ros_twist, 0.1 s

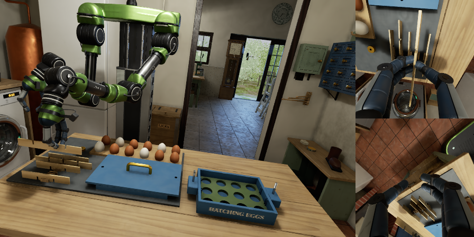R 468 -304 179, 11 -8 -99, -82 56 -14, 25, tips 0 -22 145, 12 20 146, -12 20 146. L 686 -39 145, -11 0 -99, 99 1 -11, 0, tips 0 8 144, 12 -8 146, -12 -8 146. Base. Camera 1278 411 501, -95 -5 -32, -9 99 12

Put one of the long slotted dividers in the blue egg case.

right_twist: {linear: {x: -0.001, y: -0.008, z: -0.002}, angular: {x: 0.00, y: 0.00, z: 0.00}}
right_gripper: {position: 0.025}
right_thumb: {thumb_x: 0.000, thumb_y: 0.000, thumb_z: 0.000}
right_index: {index_x: 0.000, index_y: 0.000, index_z: 0.000}
right_middle: {middle_x: 0.000, middle_y: 0.000, middle_z: 0.000}
left_twist: {linear: {x: 0.000, y: -0.008, z: 0.000}, angular: {x: 0.00, y: 0.00, z: 0.00}}
left_gripper: {position: 0.000}
left_thumb: {thumb_x: 0.000, thumb_y: 0.000, thumb_z: 0.000}
left_index: {index_x: 0.000, index_y: 0.000, index_z: 0.000}
left_middle: {middle_x: 0.000, middle_y: 0.000, middle_z: 0.000}
cmd_vel: {linear: {x: -0.001, y: 0.022}, angular: {z: 0.00}}
